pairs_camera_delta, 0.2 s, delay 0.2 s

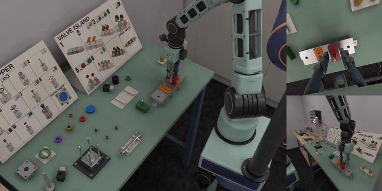R 133 -92 1470, 0 66 75, 59 -60 53, 38. Base. Camera 1115, 0 -66 -75

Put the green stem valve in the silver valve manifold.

position x=-12 y=-30 z=-52 rotation rx=+0.0 ry=-10.8 rz=-12.4 grip=+5 | base forward=+0 left=+0 turn_left=+0.0
